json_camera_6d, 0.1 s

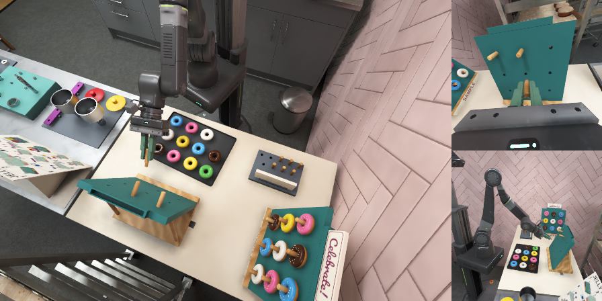R -250 18 695, -15 98 15, -96 -18 21, 12. Base. Camera 888, -1 -41 -91
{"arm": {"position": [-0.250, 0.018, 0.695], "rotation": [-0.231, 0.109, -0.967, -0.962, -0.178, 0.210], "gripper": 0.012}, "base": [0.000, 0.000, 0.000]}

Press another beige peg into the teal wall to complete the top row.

{"arm": {"position": [-0.292, 0.023, 0.674], "rotation": [-0.180, -0.015, -0.984, -0.949, -0.261, 0.177], "gripper": 0.000}, "base": [0.000, 0.000, 0.000]}
